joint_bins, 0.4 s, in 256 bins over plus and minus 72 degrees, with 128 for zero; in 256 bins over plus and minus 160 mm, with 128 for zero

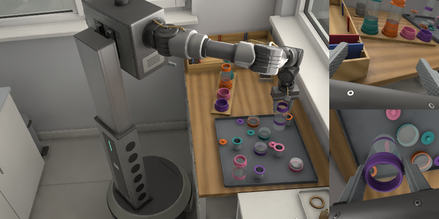R joints 95 72 -122 87 -62 2 56, 423 -597 179, 1 -1 -100, -77 64 -1, 55. L joints 4 31 -26 90 -42 17 16, 447 123 113, 38 -91 -17, -92 -39 0, 110. Torso joints 911. Base. Camera -691 -1180 1305, 45 59 -68, 74 -67 -9

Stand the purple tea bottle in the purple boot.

130 125 136 160 118 117 157 102 128 128 128 128 128 128 128 255 128 128 128 128
